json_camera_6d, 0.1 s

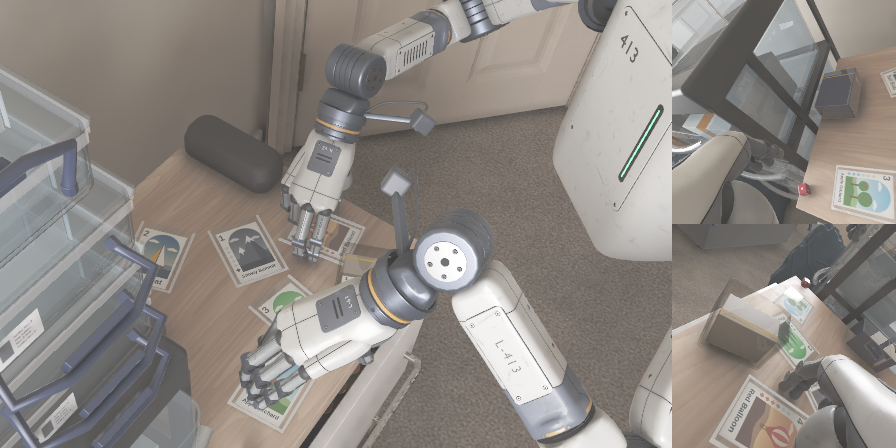R -21 7 1105, -11 63 77, -37 69 -61, 75, tips 15 1 125, 23 91 126, 6 91 125, -10 40 66, -22 39 60. L -27 141 818, -11 62 78, 97 -10 22, 96, tips 15 12 123, 21 -106 124, 4 -106 125, -13 -107 122, -28 -104 102. Camera 880, 11 -62 -78
{"right": {"position": [-0.021, 0.007, 1.105], "rotation": [0.921, 0.354, -0.161, -0.374, 0.695, -0.614], "gripper": 0.075, "thumb": [0.015, 0.001, 0.125], "index": [0.023, 0.091, 0.126], "middle": [0.006, 0.091, 0.125], "ring": [-0.010, 0.040, 0.066], "little": [-0.022, 0.039, 0.060]}, "left": {"position": [-0.027, 0.141, 0.818], "rotation": [-0.217, -0.779, 0.588, 0.970, -0.104, 0.219], "gripper": 0.096, "thumb": [0.015, 0.012, 0.123], "index": [0.021, -0.106, 0.124], "middle": [0.004, -0.106, 0.125], "ring": [-0.013, -0.107, 0.122], "little": [-0.028, -0.104, 0.102]}}

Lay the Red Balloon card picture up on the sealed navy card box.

{"right": {"position": [-0.020, 0.008, 1.109], "rotation": [0.922, 0.352, -0.164, -0.376, 0.701, -0.606], "gripper": 0.054, "thumb": [0.015, 0.012, 0.125], "index": [0.023, 0.082, 0.126], "middle": [0.006, 0.079, 0.126], "ring": [-0.010, 0.040, 0.065], "little": [-0.021, 0.039, 0.060]}, "left": {"position": [-0.027, 0.141, 0.818], "rotation": [-0.217, -0.779, 0.588, 0.970, -0.105, 0.219], "gripper": 0.096, "thumb": [0.015, 0.012, 0.123], "index": [0.021, -0.106, 0.124], "middle": [0.004, -0.106, 0.125], "ring": [-0.013, -0.107, 0.122], "little": [-0.028, -0.104, 0.102]}}
